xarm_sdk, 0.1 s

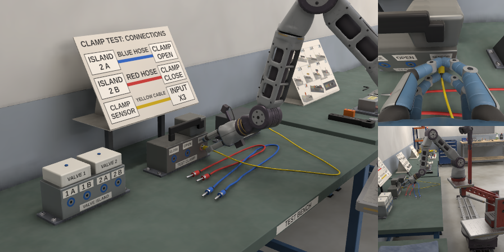R 880 63 68, 83 -14 -55, -17 -98 0, 0, tips 18 -3 145, 18 6 145, -18 10 147, -18 -8 146. Base. Camera 185 1426 620, 47 -83 -31, -87 -49 1
arm.set_servo_cartesian([879.9, 62.9, 68.3, -179.6, -56.9, -10.3])
arm.set_gripper_position(0)
arm.move_thumb(18.4, -2.8, 144.8)
arm.move_index(18.4, 5.9, 145.4)
arm.move_middle(-18.4, 9.8, 146.5)
arm.move_ring(-18.4, -8.1, 146.2)
base.move(0.0, 0.0, 0.0)

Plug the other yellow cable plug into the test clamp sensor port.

arm.set_servo_cartesian([891.3, 61.3, 70.5, -179.6, -57.9, -10.4])
arm.move_thumb(18.4, 29.0, 121.0)
arm.move_index(18.4, -39.1, 105.7)
arm.move_middle(-18.4, -39.0, 105.5)
arm.move_ring(-18.4, 39.0, 105.2)
base.move(0.0, -0.1, 0.0)
